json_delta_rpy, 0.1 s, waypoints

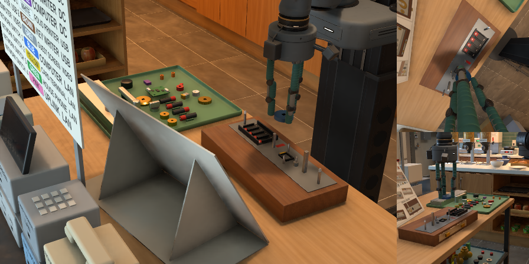R 477 331 977, 1 -1 -100, -30 -96 1, 42. Camera 1228 1229 1567, -44 -75 -49, -86 50 1

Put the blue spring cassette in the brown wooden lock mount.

{"arm": {"position": {"x": 7.1, "y": 69.7, "z": -5.5}, "rotation": {"roll": 0.4, "pitch": -0.1, "yaw": 2.4}, "grip": 0.25}}
